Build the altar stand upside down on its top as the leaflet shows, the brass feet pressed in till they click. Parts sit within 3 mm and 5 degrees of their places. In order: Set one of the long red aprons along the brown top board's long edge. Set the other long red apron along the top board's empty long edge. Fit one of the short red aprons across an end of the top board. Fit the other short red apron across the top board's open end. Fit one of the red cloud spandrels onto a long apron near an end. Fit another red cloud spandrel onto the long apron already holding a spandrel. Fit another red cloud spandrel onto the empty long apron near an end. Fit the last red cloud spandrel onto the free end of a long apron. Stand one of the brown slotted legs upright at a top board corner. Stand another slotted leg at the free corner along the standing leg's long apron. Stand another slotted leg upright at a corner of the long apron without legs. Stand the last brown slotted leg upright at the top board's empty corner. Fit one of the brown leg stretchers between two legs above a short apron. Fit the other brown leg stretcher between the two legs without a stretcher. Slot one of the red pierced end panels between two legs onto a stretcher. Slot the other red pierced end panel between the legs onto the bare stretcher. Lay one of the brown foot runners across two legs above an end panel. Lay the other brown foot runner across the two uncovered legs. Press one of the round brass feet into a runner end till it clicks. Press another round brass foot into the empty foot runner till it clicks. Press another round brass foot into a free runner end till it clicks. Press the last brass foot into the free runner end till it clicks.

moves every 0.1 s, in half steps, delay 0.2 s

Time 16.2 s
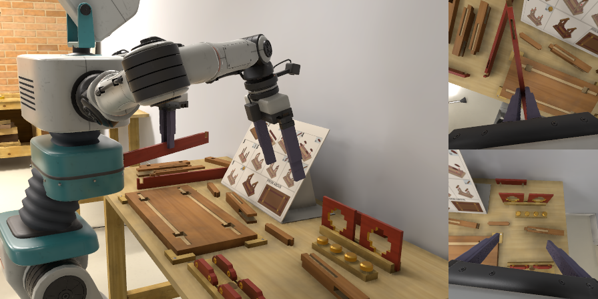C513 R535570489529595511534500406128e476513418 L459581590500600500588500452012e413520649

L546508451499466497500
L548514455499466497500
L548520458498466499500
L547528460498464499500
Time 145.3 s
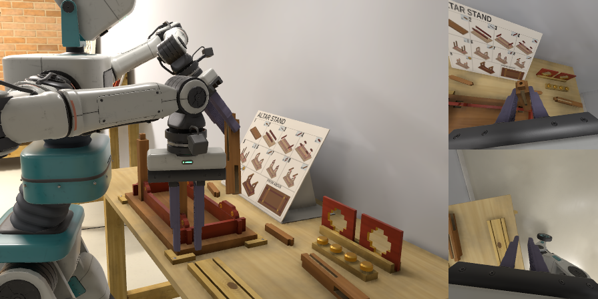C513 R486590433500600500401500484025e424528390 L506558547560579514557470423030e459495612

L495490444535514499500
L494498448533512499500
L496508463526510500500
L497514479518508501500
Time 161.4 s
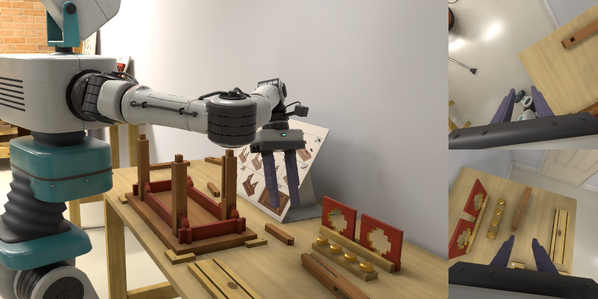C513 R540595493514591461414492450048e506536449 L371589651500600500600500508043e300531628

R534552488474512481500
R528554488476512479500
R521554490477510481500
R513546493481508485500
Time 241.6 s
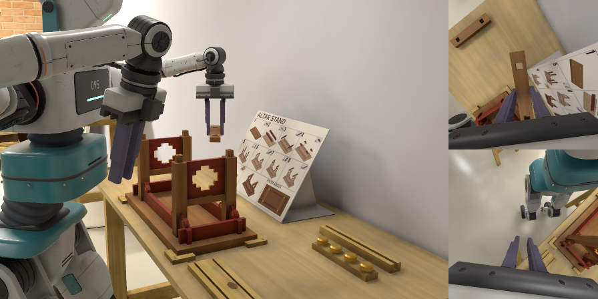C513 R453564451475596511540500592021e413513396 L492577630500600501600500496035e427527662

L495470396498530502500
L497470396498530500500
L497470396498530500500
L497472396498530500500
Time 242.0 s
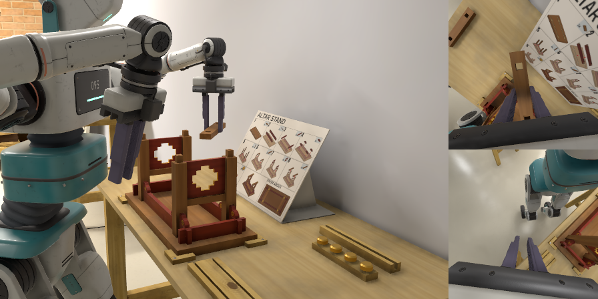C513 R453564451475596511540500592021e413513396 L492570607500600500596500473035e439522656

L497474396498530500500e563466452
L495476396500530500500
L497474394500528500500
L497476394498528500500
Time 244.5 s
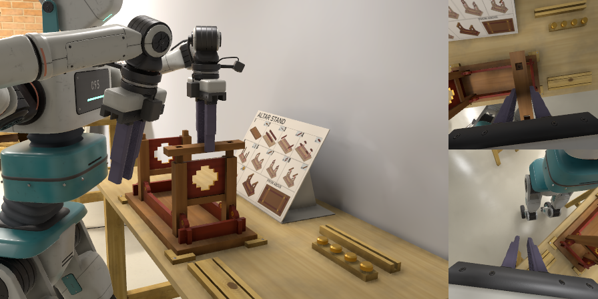C513 R453564451475596511540500592021e413513396 L489567524500600500546500411035e478509598

L502500502
L500500502
L496500500
L496500498
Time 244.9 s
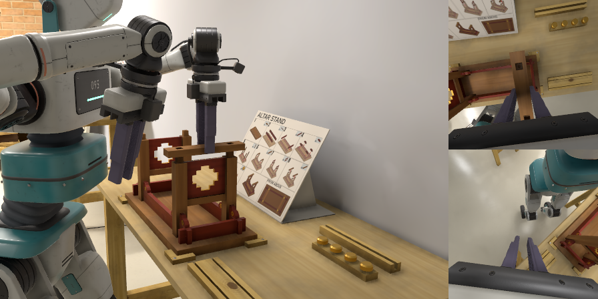C513 R452564451475596511540500592021e413513396 L490567524500600500546500411035e478510598

L498500496
L502500496
L504500498
L502502500
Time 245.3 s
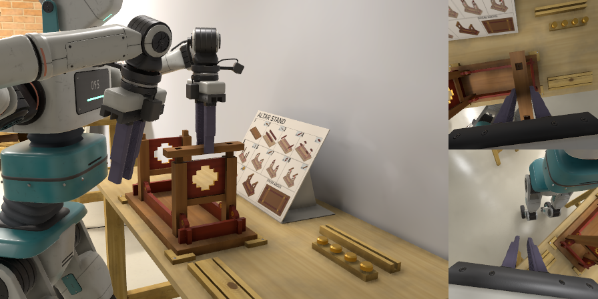C513 R453564451475596511540500592021e413513396 L489567524500600500546500411035e478510598

L500504502
hold
hold
hold
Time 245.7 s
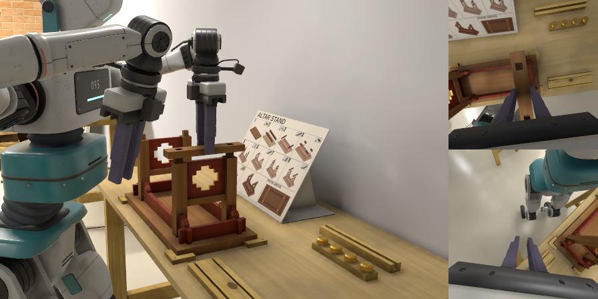C513 R453564451475596511540500592021e413513396 L489568524500600500546500411035e479510598

L500506500
L500514500
L500514500
L500510500
L500508502
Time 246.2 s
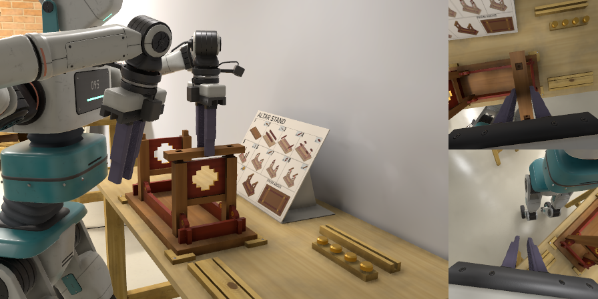C513 R453564451475596511540500592021e413513396 L489570524500600500546500411035e479511598

L500506502
L500504500
hold
hold
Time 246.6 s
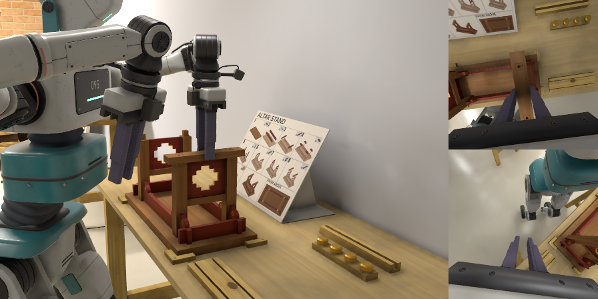C513 R453564451475596511540500592021e413513396 L489572524500600500546500411035e479512598

L500502500500500500514
hold
hold
L500500500
hold
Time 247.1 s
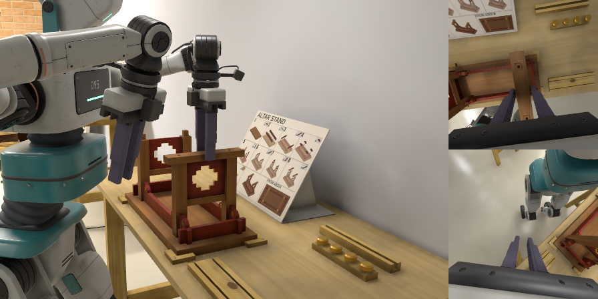C513 R453564451475596511540500592021e413513396 L489572524500600500546500411049e479512598

hold
L500474500
L500452504500498500500
L500454518500486500500
L502468534500472500500
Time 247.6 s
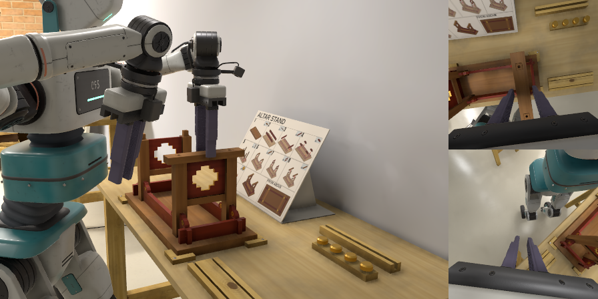C513 R453564451475596511540500592021e413513396 L489566525500600500546500411049e478509598

L504484548500464500500
L503494556500462500500e484490552
L503502558500462500500
L505506558500462500500
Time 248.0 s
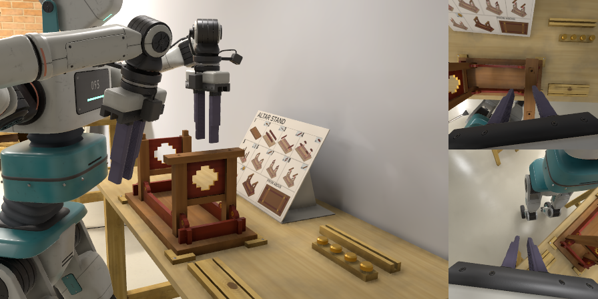C513 R453564451475596511540500592021e413513396 L490562534500600500567500426049e476507607

L505508558502462500500
L503510558502464500500
L503510558500464502500
L503510558500462502500
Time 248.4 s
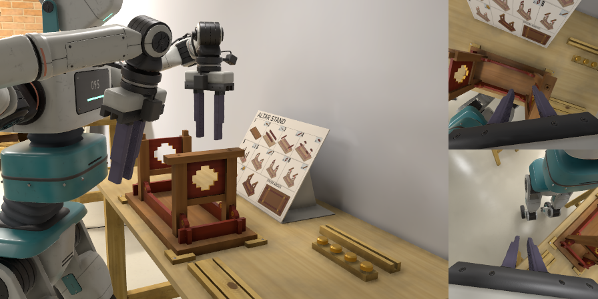C513 R453564451475596511540500592021e413513396 L491564547501600500585499448049e472508619

L503512556502462500500
L503514556502464500500
L505514556500464500500
L505514556500462500500
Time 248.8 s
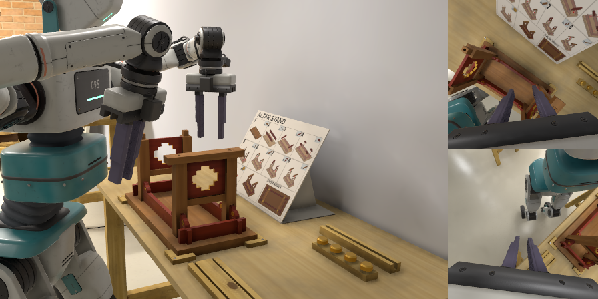C513 R452564451475596511540500592021e413513396 L491566560500600500597500474049e466510630

L503514556500462500500e469506540
L503514556500464500500
L503514556500464500500
L503516556502462502500
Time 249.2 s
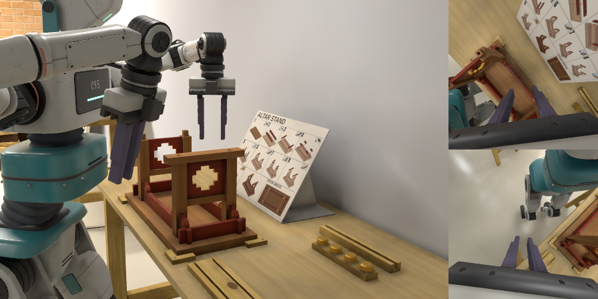C513 R452564451475596511540500592021e413513396 L492569572501600499600499503049e459513639

L505516556502462502500
L505516556500462500500
L503516556500464500500
L503516556502464500500
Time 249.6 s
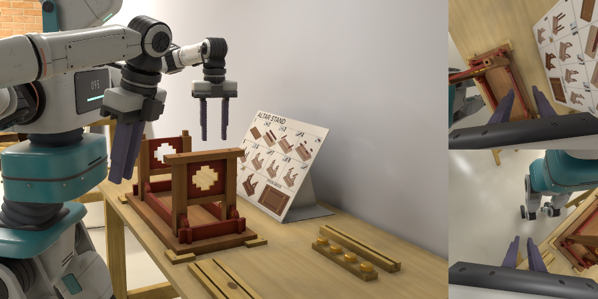C513 R453564451475596511540500592021e413513396 L493573585500600499595500532049e452516647

L505518556502462500500
L503518556500462500500
L503518556500464500500
L503518554500464500500
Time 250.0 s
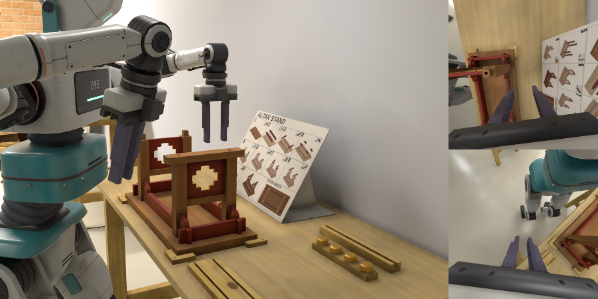C513 R453564451475596511540500592021e413513396 L494577597500600500582500558049e444520653

L505518554502462500500
L505520556502462500500
L503520554500462500500
L503520554500462500500
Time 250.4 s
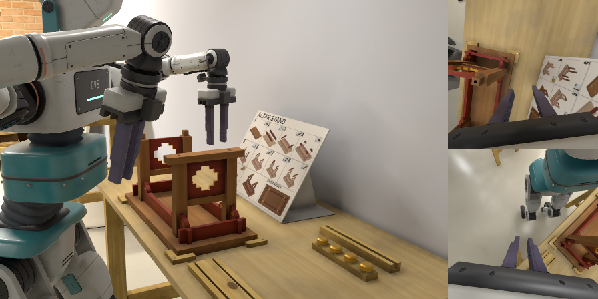C513 R453564451475596511540500592021e413513396 L495581609500600500562500579049e438524657

L505522554500464500500
L505524554502464500500
L502526552502462500500
L504526548500464500500
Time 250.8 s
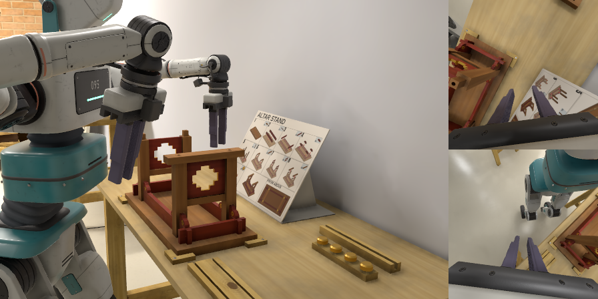C513 R453564451475596511540500592021e413513396 L495586621500600500537500593049e431526660

L502524536500472500500
L503520522502480498500
L501512512502490498500
L500502504500496500500
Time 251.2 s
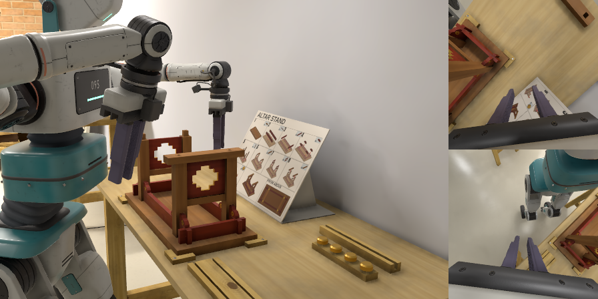C513 R453564451475596511540500592021e413513396 L496591630500600500515500599049e428528661

L500500500
L500500498
B500500501
B502500507
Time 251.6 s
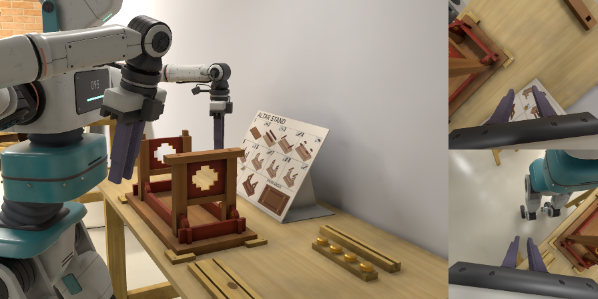C513 R453564451475596511540500592021e413513396 L496592630500600500513500599049e428528661

B504500519
R502500502 B506500533
L500500502 B509500545
L498500502 B511501555
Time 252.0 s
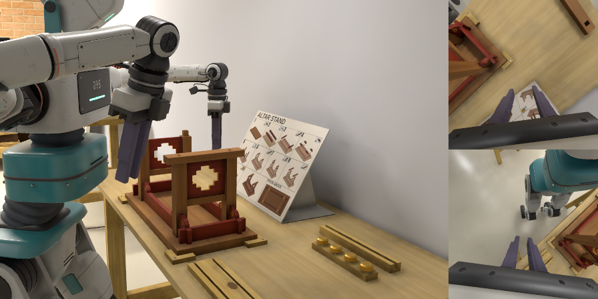C513 R458564455475596510535500594021e422513397 L492592636500600500508500600049e422528663

B513501563
R502500502 B514501569
L498500502 B514501572
B514501573
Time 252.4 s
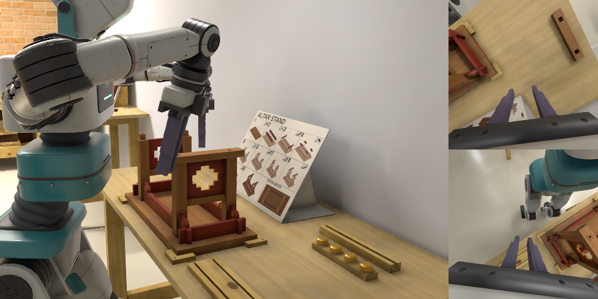C513 R477564470473596504517500599021e452513407 L475592654500600500489500599049e401528668

B514501572
B514501568
B512501560
B510500551
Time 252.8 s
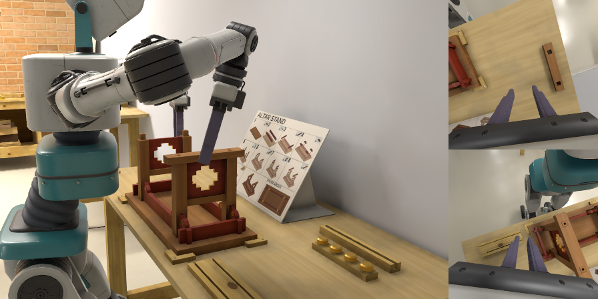C513 R494564492473596498494500600021e484513425 L451592671500600500467500594049e376528668

R499500497 L501500498 B508500540
R499500497 L503500499 B506500528
L503500499 B503500515
R499500497 L503500499
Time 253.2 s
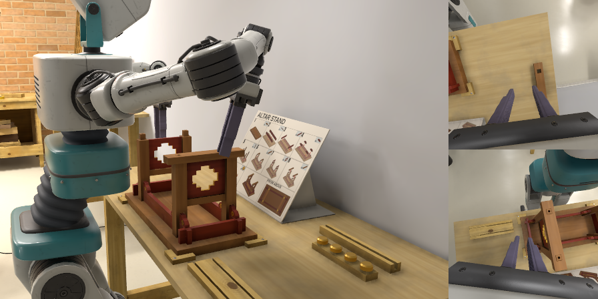C513 R501564506473596495482500598021e500513438 L436592678500600500455500589049e362528666

hold
hold
hold
hold
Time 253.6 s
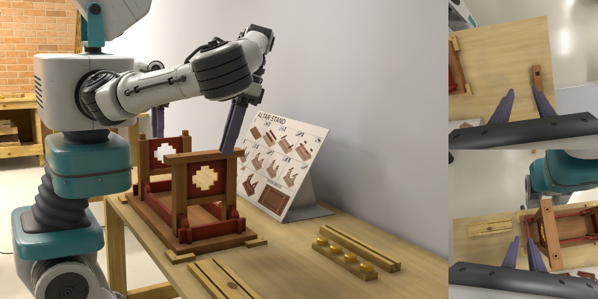C513 R502564506474596495481500598021e500513438 L436592678500600500455500589049e362528665

hold
L502514514500500500505
L505530530
L506544544
L510554555
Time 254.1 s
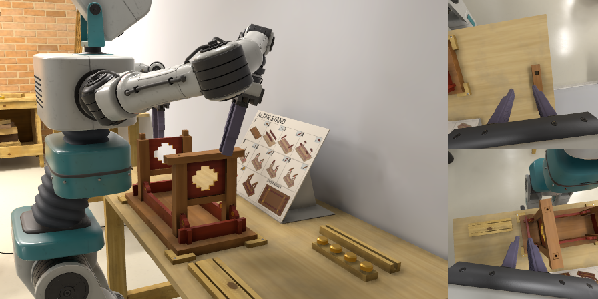C513 R502564506474596495481500598021e500513438 L436595681500600500455500589049e363529666

L511558557
L509556557
L507546547
L507532533
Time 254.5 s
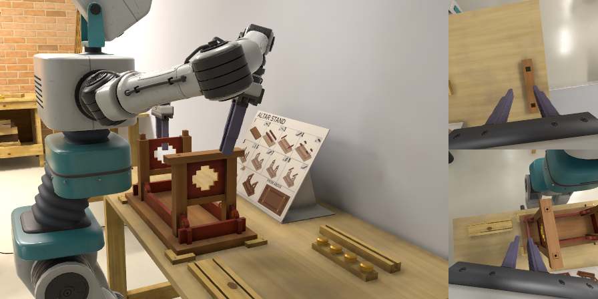C513 R502564506474596495481500598021e500513438 L438607694500600499455501589054e369530667

L504516518
hold
hold
hold
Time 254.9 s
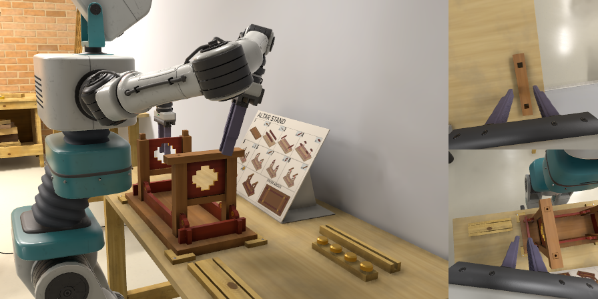C513 R502564506474596495481500598021e500513438 L439612698500600500455500589054e372531668

L500514500
L500530500
L500540500
L500544500
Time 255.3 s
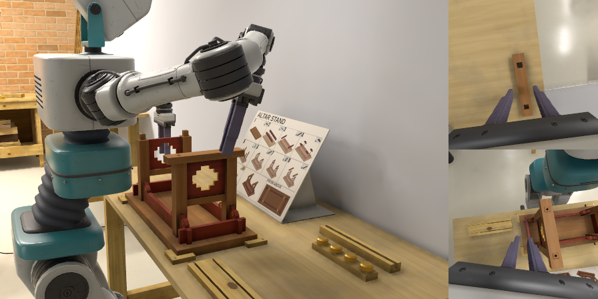C513 R502564506474596495481500598021e501513438 L439615698500600500455500589054e372532668

L500544500
L500540500
L500524500
hold
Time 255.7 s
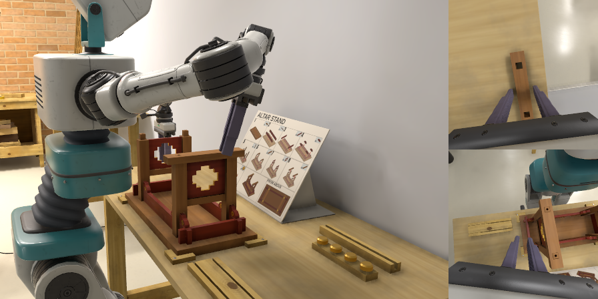C513 R502564506474596495481500598021e501513438 L439624698500600500455500589054e374534668

hold
L500500500500498500460
L500500500500498500460
L500500500500500500460
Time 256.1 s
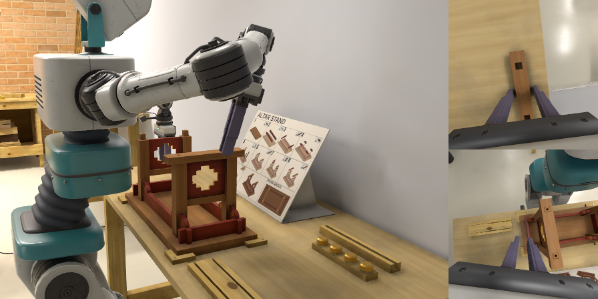C513 R502564506474596495481500598021e501513438 L439625698500600500454500589054e374534668

hold
L500500500500500500460
L500500500500500500490
L500500500500500500490
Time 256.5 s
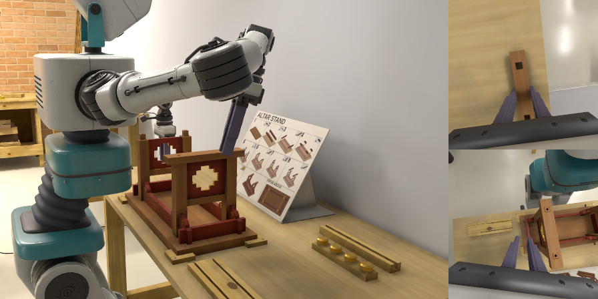C513 R502564506474596495481500598021e501513438 L439625698500600500454500589035e374534668

L500500500500500500490
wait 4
L500474500
L500448496
L504424479
L505412460
L509414439
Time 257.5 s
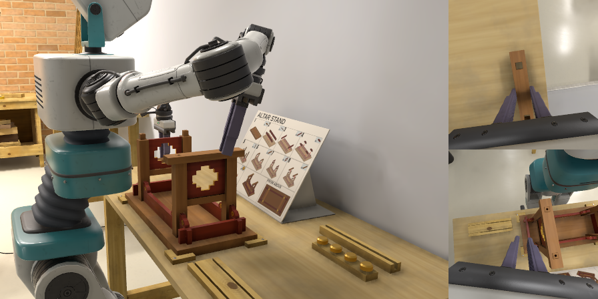C513 R502564506474596495481500598021e501513438 L439615696500600500454500589035e371532668

L510426424e487482495
L511434413e495484497
L513438410e498488499
L512444407e504488500
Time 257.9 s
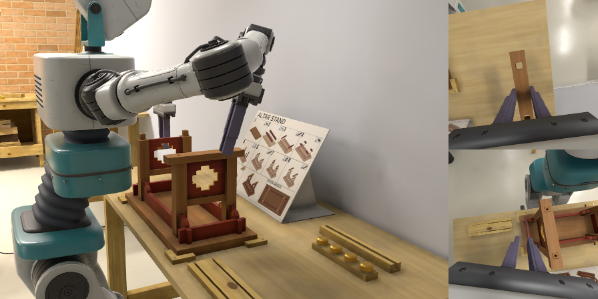C513 R502564506473596495481500598021e501513438 L442598681500600501454499589035e367528667

L513446405
L515450402
L516452400
L516454400
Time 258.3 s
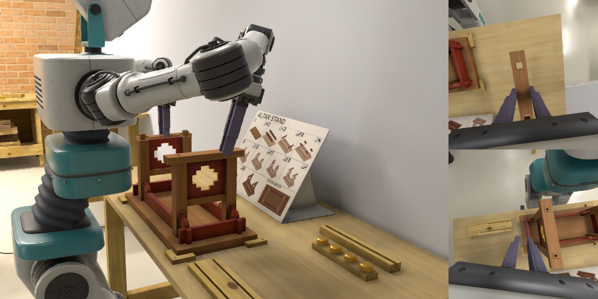C513 R502564506474596495481500598021e501513438 L445586660500600501454499589035e370526667

L514456399
L514456399
L514458399e563462497
L515462397e570454491
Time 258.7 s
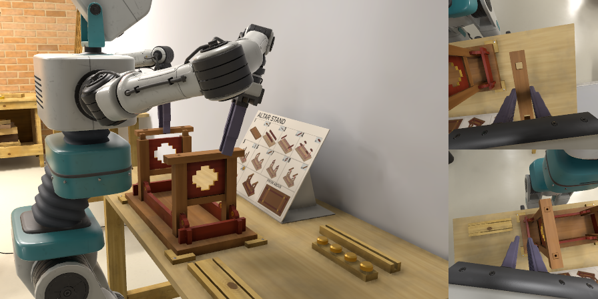C513 R502564506474596495481500598021e501513438 L448576638500600501454499589035e380521668

L516462396
L516464396
L516468396
L514470395
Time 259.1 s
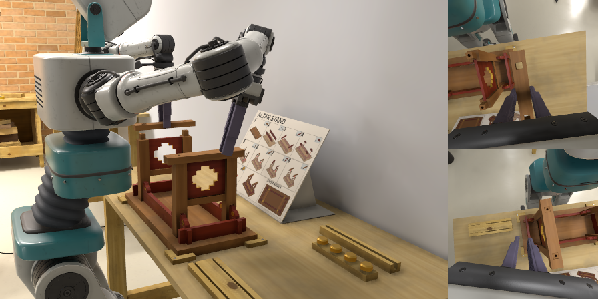C513 R502564506474596495481500598021e501513438 L451568616500600501454499589035e396511665

L515474397
L513488414
L509500439
L505502469
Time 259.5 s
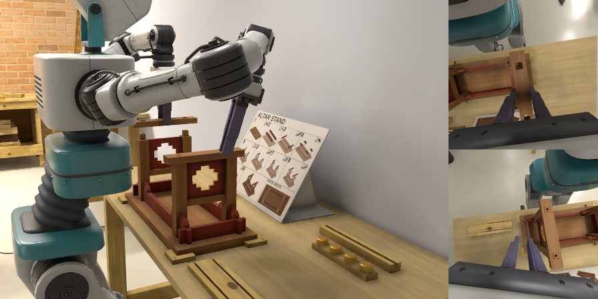C513 R502564506474596495481500598021e501513438 L454563595500600501454499589035e414502657

hold
L501500498
hold
hold
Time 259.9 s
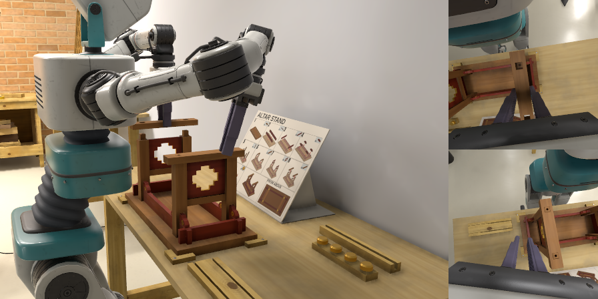C513 R502564506474596495481500598021e501513438 L455563591500600500454500589035e417502656

hold
L497512501e498498499
L497522501500502500500
L497518501
L500510500
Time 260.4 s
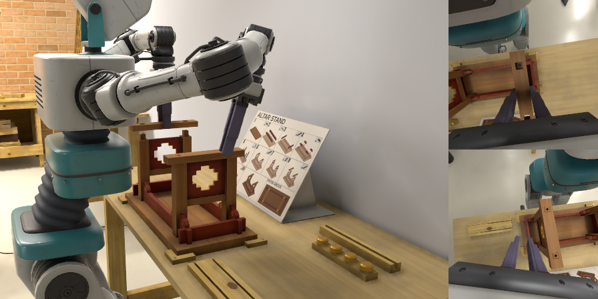C513 R502564506474596495481500598021e501513438 L454565591500600500455500589035e417502656

L500506500
L500504500
L502502501
hold
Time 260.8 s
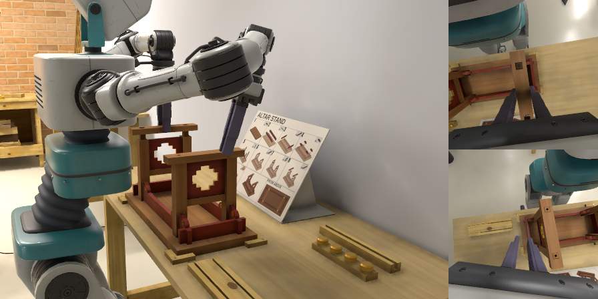C513 R502564506474596495481500598021e501513438 L454567591500600500455500589035e417503656

L499500502
hold
L498500499
L497500496
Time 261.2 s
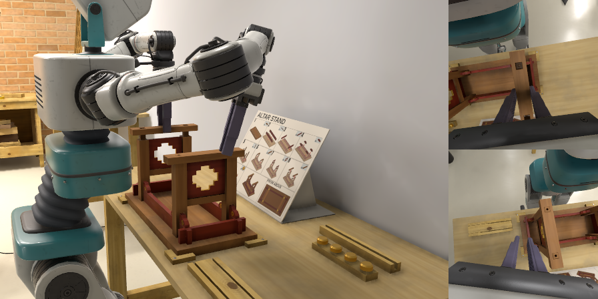C513 R502564506474596495481500598021e501513438 L454567591500600500455500589035e417503656

L500500496
L504500497
L502502501
L499504502
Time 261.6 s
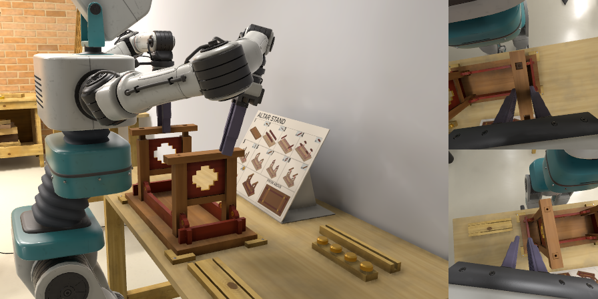C513 R502564506474596495481500598021e501513438 L454567590500600500455500589035e418503656

L499504502
hold
hold
hold
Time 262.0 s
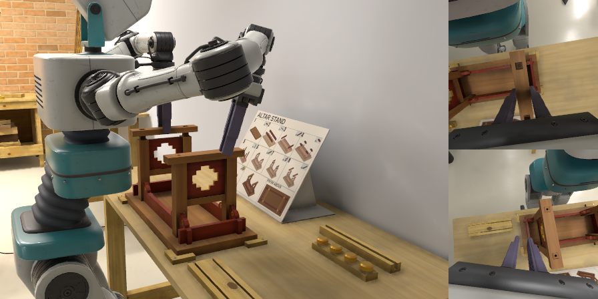C513 R502564506474596495481500598021e501513438 L454568591500600500455500589035e417503656

L500506500
L500512500
L500514500
L500510500
L500508500
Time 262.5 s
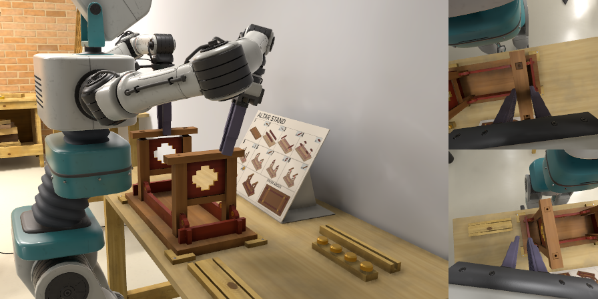C513 R502564506474596495481500598021e501513438 L454570591500600500455500589035e418504656

L500506500
hold
hold
L500502500500500500514
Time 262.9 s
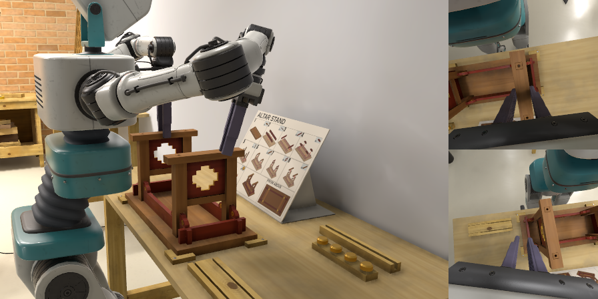C513 R502564506474596495481500598021e501513438 L454572591500600500455500589035e418505656

hold
hold
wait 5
R522516500499508497525 L500476500
R546532502497516494500 L497452505
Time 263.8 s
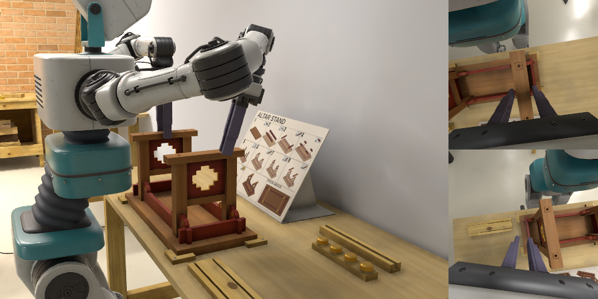C513 R502564506474596495481500598021e501513438 L454572591500600500455500589049e418505657

R566548503496524491500 L487452529500502500500
R583558505496528487500 L473468560500504500500
R589562506496530487500 L463490580500506500500
R589564506496532487500 L458510589502506501500
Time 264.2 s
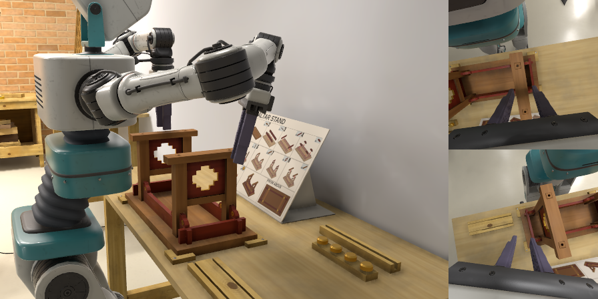C513 R513573507478597496495503600046e502516440 L452563595500600500456500590049e410504660

R592566505497532485500 L456522592501506503500
R593564504498532486500e516508522 L456528592501506503500e396546522
R592564505498532486500e517508524 L457532590502506501500e397544511
R592562505499532484500e519512528 L458534589e402546503
